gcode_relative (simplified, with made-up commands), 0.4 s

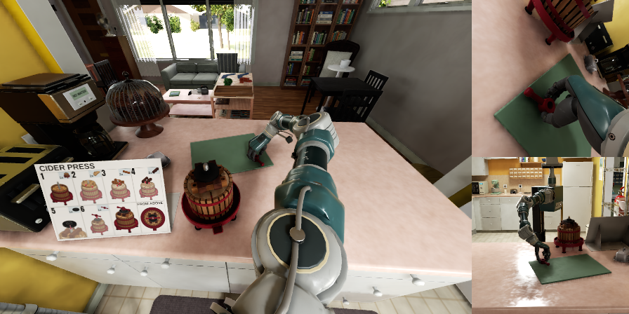R 309 -681 31, 16 -9 -98, 49 87 -1, 28, tips 15 23 125, 24 66 126, 6 67 126, -10 40 66, -22 39 60. Base. Head -61 41. Camera 92 -81 591, 37 -65 -66, -87 -49 0

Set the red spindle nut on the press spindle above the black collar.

G91 G1 X0.3 Y1.4 Z16.4 A0.0 B0.0 C0.0 S11.4
M100 (thumb) 1.3 16.5 -4.3
M100 (index) -1.3 -8.4 -2.7
M100 (middle) 0.0 -5.2 -2.5
M100 (ring) 0.0 0.5 -2.3
M100 (little) 0.8 0.0 -2.0
